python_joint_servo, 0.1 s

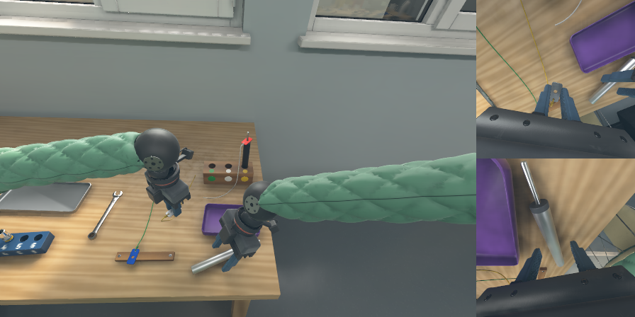R joints -35 130 21 133 136 -41 105, 519 -227 27, -17 44 -88, -94 -35 0, 56. L joints 90 20 -80 112 93 -99 -135, 623 -102 101, 1 -1 -100, -73 -69 0, 20. Torso joints 477. Camera 270 -216 605, 73 -10 -68, -10 -99 5
right.servo_j([-0.603, 2.274, 0.364, 2.329, 2.376, -0.713, 1.835])
right.gripper.move(0.056)
left.servo_j([1.568, 0.353, -1.396, 1.950, 1.618, -1.724, -2.356])
left.gripper.move(0.020)
torso.move(0.477)

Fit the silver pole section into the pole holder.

right.servo_j([-0.623, 2.286, 0.361, 2.336, 2.363, -0.683, 1.841])
left.servo_j([1.568, 0.353, -1.396, 1.951, 1.618, -1.724, -2.355])
left.gripper.move(0.000)
